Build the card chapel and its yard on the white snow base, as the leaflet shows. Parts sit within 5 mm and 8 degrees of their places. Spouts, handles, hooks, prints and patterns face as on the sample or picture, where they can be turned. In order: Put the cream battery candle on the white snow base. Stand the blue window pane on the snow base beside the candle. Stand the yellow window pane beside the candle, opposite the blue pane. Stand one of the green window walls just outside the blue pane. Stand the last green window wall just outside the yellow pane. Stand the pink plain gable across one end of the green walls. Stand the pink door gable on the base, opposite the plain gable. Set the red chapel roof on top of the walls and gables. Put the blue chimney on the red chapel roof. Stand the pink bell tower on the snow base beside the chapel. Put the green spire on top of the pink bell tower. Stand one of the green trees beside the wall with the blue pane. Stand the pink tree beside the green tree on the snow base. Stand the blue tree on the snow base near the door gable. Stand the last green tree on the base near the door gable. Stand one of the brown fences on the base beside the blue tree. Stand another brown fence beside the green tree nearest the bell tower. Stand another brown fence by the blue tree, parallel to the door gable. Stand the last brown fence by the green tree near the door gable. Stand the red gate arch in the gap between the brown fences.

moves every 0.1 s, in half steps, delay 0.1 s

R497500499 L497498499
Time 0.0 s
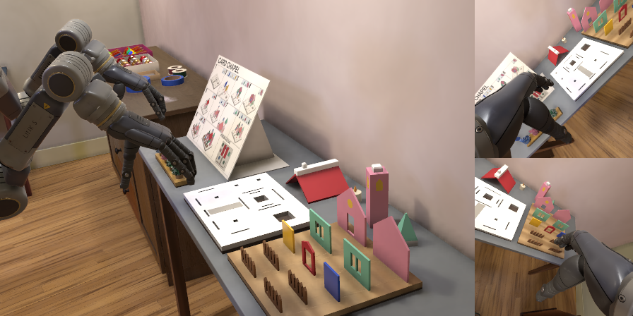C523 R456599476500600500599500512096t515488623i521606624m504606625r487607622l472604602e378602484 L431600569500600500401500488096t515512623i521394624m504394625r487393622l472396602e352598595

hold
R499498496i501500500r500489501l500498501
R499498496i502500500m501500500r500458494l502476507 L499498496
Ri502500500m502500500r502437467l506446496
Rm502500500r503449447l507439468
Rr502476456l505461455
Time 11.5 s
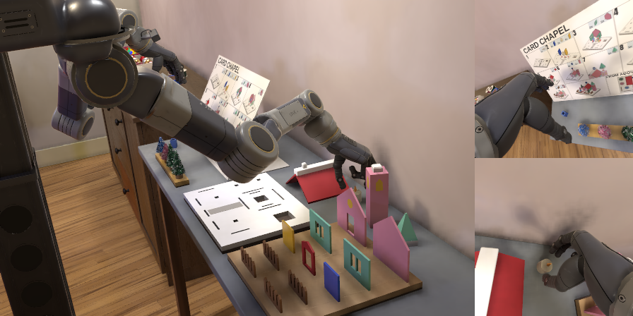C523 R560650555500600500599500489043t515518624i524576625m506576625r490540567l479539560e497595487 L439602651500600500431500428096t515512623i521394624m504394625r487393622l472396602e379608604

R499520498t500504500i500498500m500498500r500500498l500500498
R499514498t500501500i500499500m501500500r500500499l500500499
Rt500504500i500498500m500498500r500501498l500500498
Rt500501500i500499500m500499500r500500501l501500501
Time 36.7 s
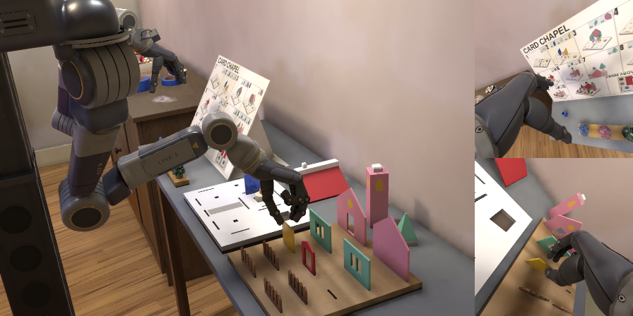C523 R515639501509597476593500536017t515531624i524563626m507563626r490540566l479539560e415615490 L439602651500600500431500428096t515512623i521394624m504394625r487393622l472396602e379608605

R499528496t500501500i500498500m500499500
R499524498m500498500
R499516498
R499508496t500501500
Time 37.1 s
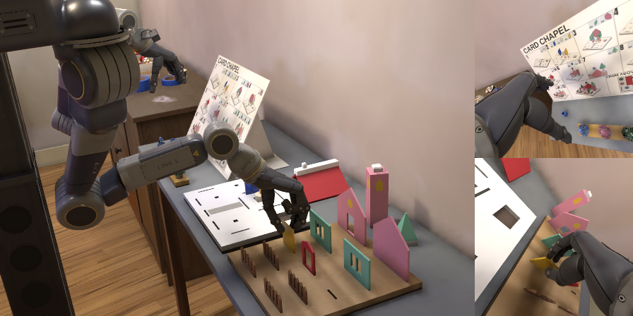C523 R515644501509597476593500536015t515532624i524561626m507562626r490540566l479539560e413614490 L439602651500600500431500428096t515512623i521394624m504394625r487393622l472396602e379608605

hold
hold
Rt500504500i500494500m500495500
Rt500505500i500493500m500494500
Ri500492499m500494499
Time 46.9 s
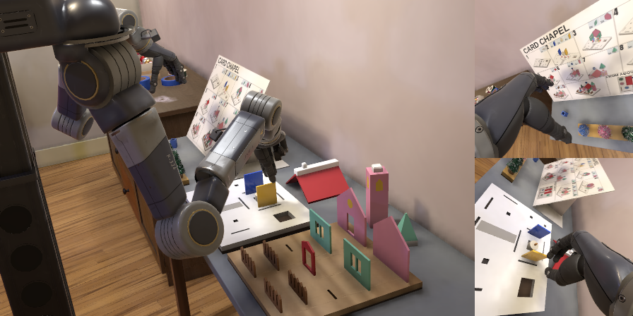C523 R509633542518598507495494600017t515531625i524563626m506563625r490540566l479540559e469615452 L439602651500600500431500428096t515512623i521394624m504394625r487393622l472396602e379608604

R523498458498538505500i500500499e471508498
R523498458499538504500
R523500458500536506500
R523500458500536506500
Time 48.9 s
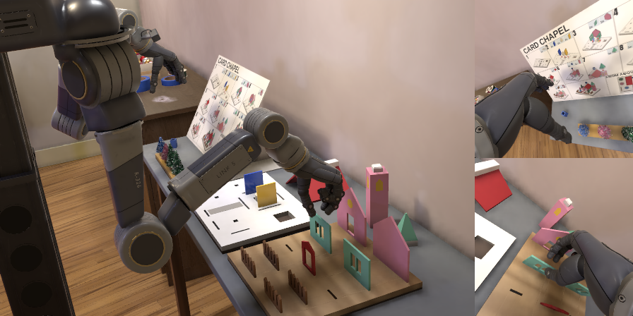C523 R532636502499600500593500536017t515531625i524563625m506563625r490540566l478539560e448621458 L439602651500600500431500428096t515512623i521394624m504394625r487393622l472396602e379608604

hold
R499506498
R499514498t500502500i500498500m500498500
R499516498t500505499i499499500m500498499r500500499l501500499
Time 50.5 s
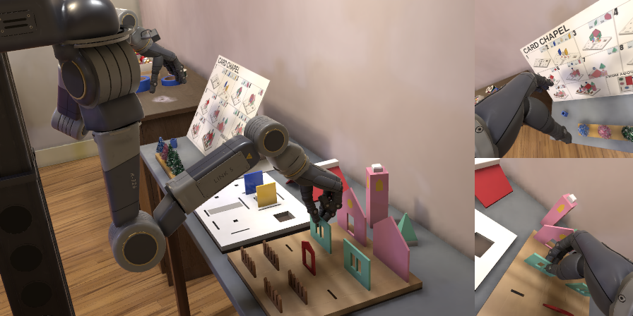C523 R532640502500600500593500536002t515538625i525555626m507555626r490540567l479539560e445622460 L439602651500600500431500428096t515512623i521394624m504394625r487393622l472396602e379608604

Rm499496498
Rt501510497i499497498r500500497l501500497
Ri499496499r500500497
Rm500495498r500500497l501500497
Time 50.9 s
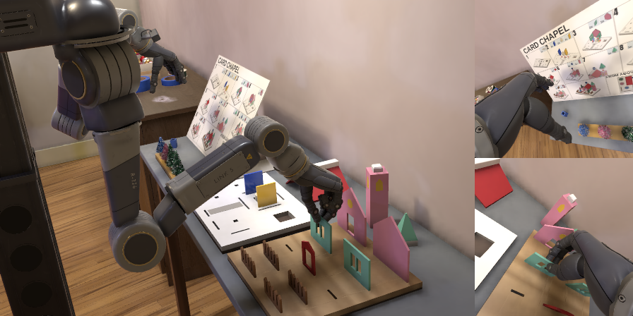C523 R532640502500600500593500536000t515541625i524556625m506556625r490540563l479539557e445622460 L439602651500600500431500428096t515512623i521394624m504394625r487393622l472396602e379608604

hold
Rt501508497r500500497l500500498
R499492496
R499484496r500501498l500501498
R499476498
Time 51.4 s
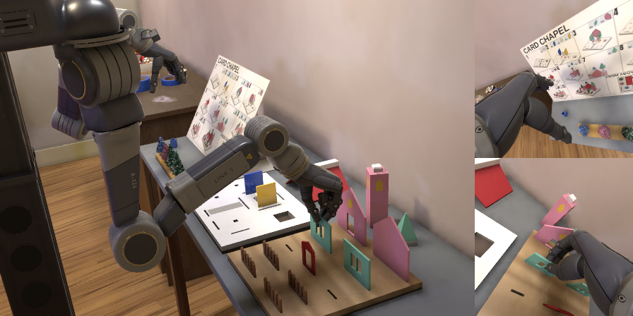C523 R532639502500600500593500536000t515541624i524556625m506555625r490540560l479539554e445622460 L439602651500600500431500428096t515512623i521394624m504394625r487393622l472396602e379608604

R499472498
R499474498r499501499l500501499
R499482498
R497490499
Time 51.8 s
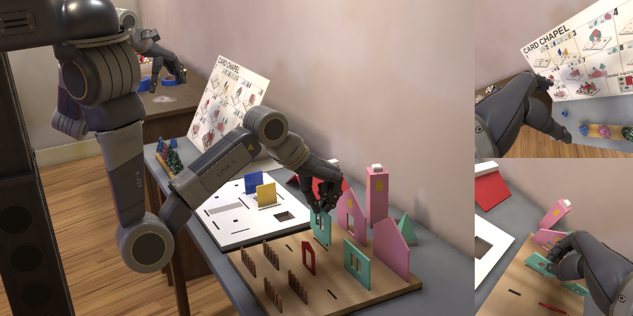C523 R532634502500600500593500536000t515540624i524556625m506555625r490541558l479540553e450621457 L439602651500600500431500428096t515512623i521394624m504394625r487393622l472396602e379608604

hold
hold
hold
R496498506500496500500
R492494514500492500500m500496499r500501499
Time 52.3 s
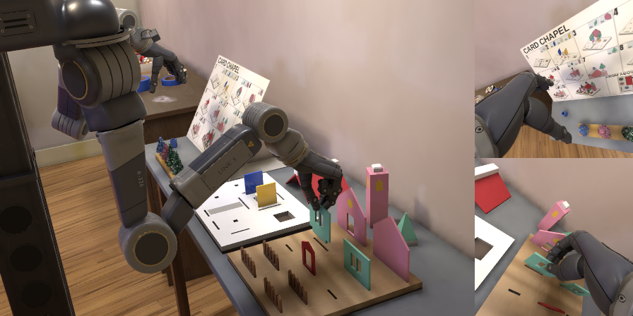C523 R532633502500600500593500536000t515540624i524556625m506555625r490541558l479541552e451621457 L439602651500600500431500428096t515512623i521394624m504394625r487393622l472396602e379608604

R486490524502482499500
R479486535502474499500
R474482546500468500500e528492483
R472482551500466500500e537490480
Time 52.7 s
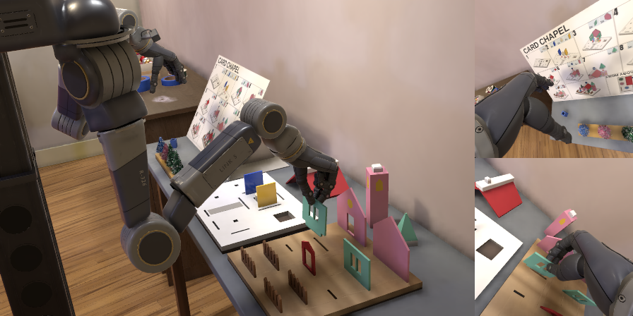C523 R529631508500600501588500548000t515540624i524556625m507555626r490542557l479541552e453620456 L439602651500600500431500428096t515512623i521394624m504394625r487393622l472396602e379608604

R472482551502464499500
R471480553502464499500
R471478553502464499500
R472480551502464499500
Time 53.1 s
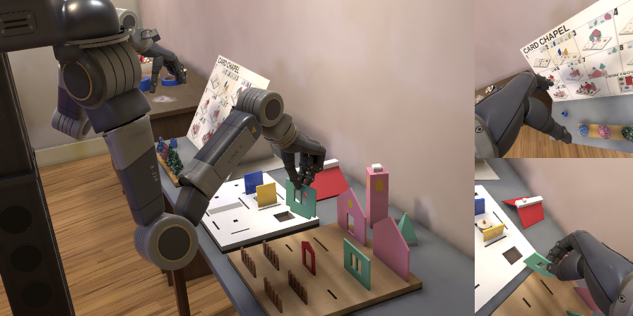C523 R523627519500600501572499569000t515540624i524556625m507555626r490542557l479541552e461618452 L439602651500600500431500428096t515512623i521394624m504394625r487393622l472396602e379608604

R472482551502464499500
R472480551502464499500
R472480551502464499500
R472480553502464499500
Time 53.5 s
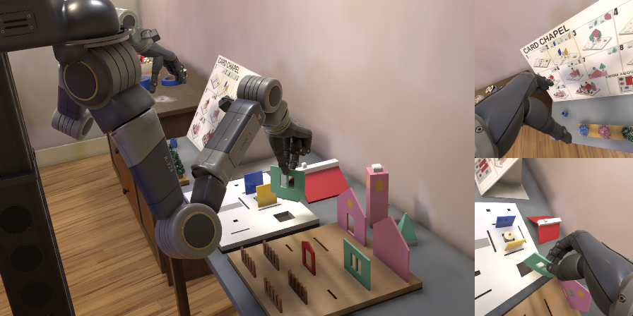C523 R517623531501600501550499587000t515540624i524556625m507555626r490542557l479541552e471614452 L439602651500600500431500428096t515512623i521394624m504394625r487393622l472396602e379608604

R471480553503464501500
R470480552503464501500e553470517
R472480551502464499500
R472480551502466499500
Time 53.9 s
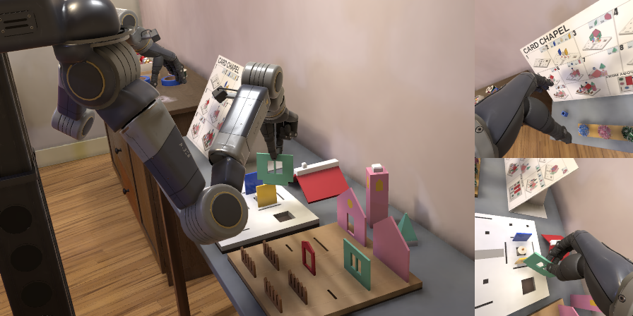C523 R511619543500600502524498597000t515540624i524556625m507555626r490542557l479541552e483608456 L439602651500600500431500428096t515512623i521394624m504394625r487393622l472396602e379608604

R472480551502466499500
R472480551502464499500
R472480553503464501500
R472482553503464501500t501508498m499495498
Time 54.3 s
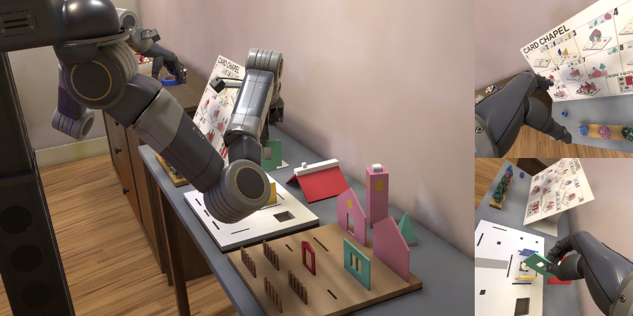C523 R505614555500600502497498600000t515540624i524556625m507555626r490542557l479541552e493602463 L439602651500600500431500428096t515512623i521394624m504394625r487393622l472396602e379608604

R472492551502464499500
R471508549502466499500
R477544541503472501500
R482574528503480501500e486514514
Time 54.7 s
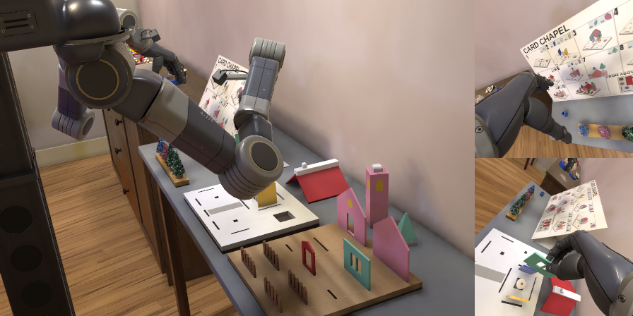C523 R499613567499600503471497595000t515540625i524556625m506555626r490542557l479541552e498596473 L439602651500600500431500428096t515512623i521394624m504394625r487393622l472396602e379608604

R490582512502490499500
R496572501
R499552496500500500500
R499530496
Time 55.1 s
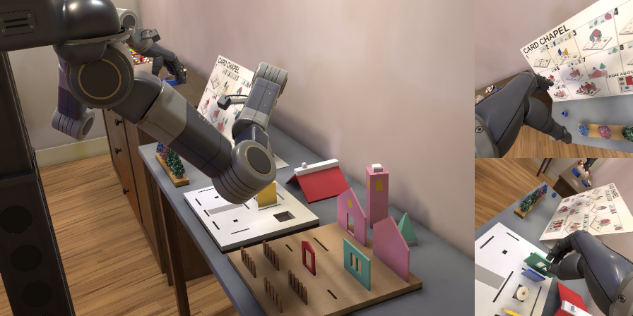C523 R497630572498600504462496592000t515540625i524556625m506555626r490542557l479541552e494600475 L439602651500600500431500428096t515512623i521394624m504394625r487393622l472396602e379608604

R499514498
hold
hold
hold
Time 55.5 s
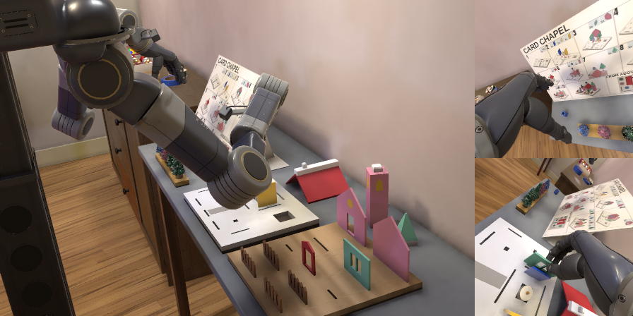C523 R497634572498600503462496592000t515540625i524556625m506555626r490542557l479541552e493602474 L439602651500600500431500428096t515512623i521394624m504394625r487393622l472396602e379608604

hold
R499500496502498499500
R500500494503498497500
R500502494503498497500
R500502494504498499500
R501502496502498499500
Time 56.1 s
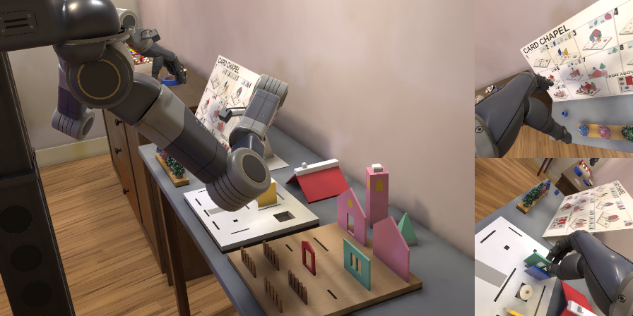C523 R497634571500600505460495592000t515540625i524556625m506555626r490542557l479541552e492603473 L439602651500600500431500428096t515512623i521394624m504394625r487393622l472396602e379608604

hold
R499498498
hold
hold
hold
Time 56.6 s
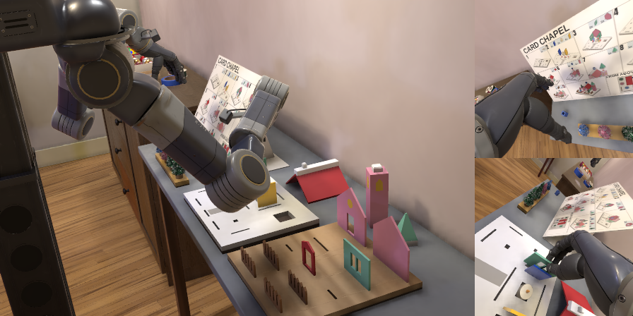C523 R497635571500600506459495591000t515540625i524556625m506555626r490542557l479541552e492603473 L439602651500600500431500428096t515512623i521394624m504394625r487393622l472396602e379608604

hold
R499498496
hold
R499500496t500508498
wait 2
R499500498
R499502498
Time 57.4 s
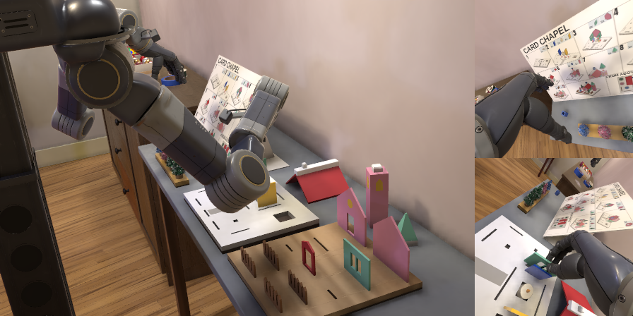C523 R497635571500600506459495591000t515540625i524556625m506555626r490542557l479541552e492603473 L439602651500600500431500428096t515512623i521394624m504394625r487393622l472396602e379608604

R499504498
hold
R497502497
R497502497
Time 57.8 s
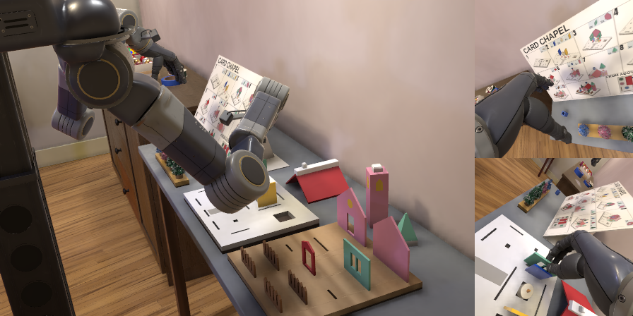C523 R497636571500600506459495591000t515540625i524556625m506555626r490542557l479541552e491603473 L439602651500600500431500428096t515512623i521394624m504394625r487393622l472396602e379608604

R499502498
R499502498
R499502498
R499504498
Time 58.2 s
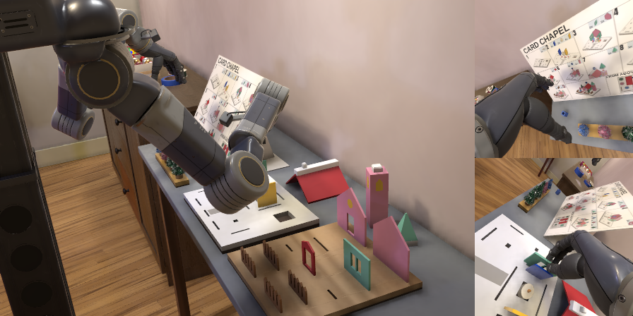C523 R497636571500600506459495591000t514540625i524556625m506555626r490542557l479541552e491604473 L439602651500600500431500428096t515512623i521394624m504394625r487393622l472396602e379608604

R499506496
R499506496
R499504498
hold
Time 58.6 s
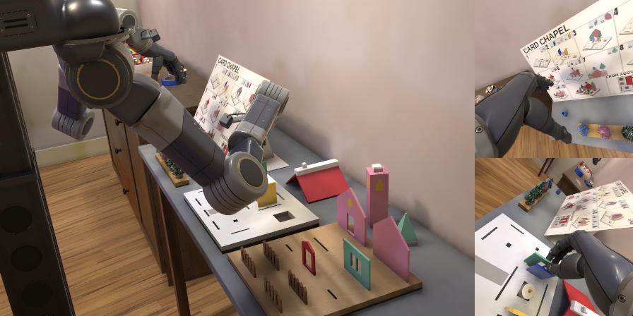C523 R497637571500600506459495591000t514540625i524556625m506555626r490542557l479541552e491604473 L439602651500600500431500428096t515512623i521394624m504394625r487393622l472396602e379608604

hold
hold
R499506496t500509496i499495498m500495497l500501500
R499510496r500501499l500501499
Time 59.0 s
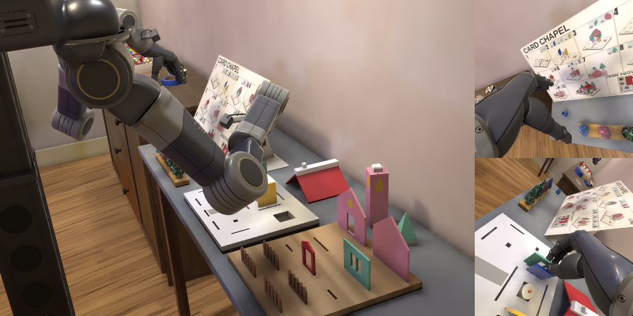C523 R497637571500600506459495591000t514540625i524556625m506555626r490542557l479541552e491604473 L439602651500600500431500428096t515512623i521394624m504394625r487393622l472396602e379608604

R499510496
R499510498499502498500t500510497
R499508498
hold
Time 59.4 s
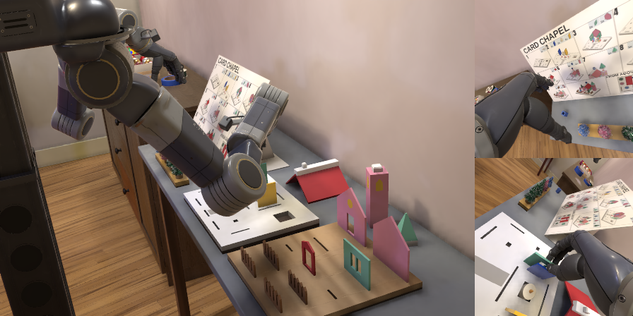C523 R497639571500600506460495592000t514540624i524555625m506555625r490543556l478542551e490604473 L439602651500600500431500428096t515512623i521394624m504394625r487393622l472396602e379608604

hold
R499510498500502500500t501511496i499495498m500494497
R499514496t501514495i498493497m500492496
R501514496500502500500t501514495
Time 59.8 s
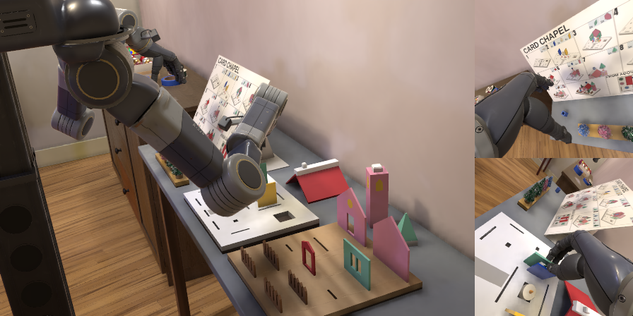C523 R497639571501600506461495592000t514541624i524556625m507555625r490543556l478542551e490605473 L439602651500600500431500428096t515512623i521394624m504394625r487393622l472396602e379608604

Ri498492497
hold
hold
R501516496501500502500t502519493i498489496m498489495
R501516496503502501500t502521491i498488495m498488494
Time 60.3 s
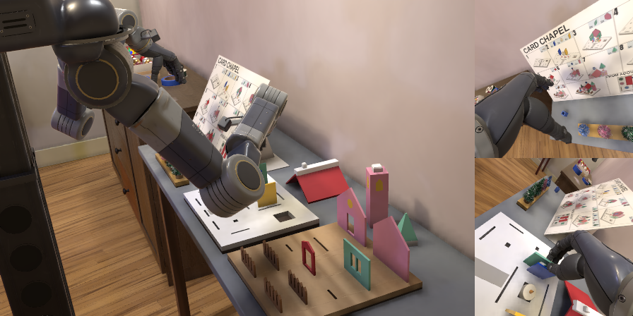C523 R497639571501600507462494592000t514542624i523556625m507555625r490543556l478542551e489605472 L439602651500600500431500428096t515512623i521394624m504394625r487393622l472396602e379608604

R500518494t503523490i498489496
R500520494502502499500
hold
hold
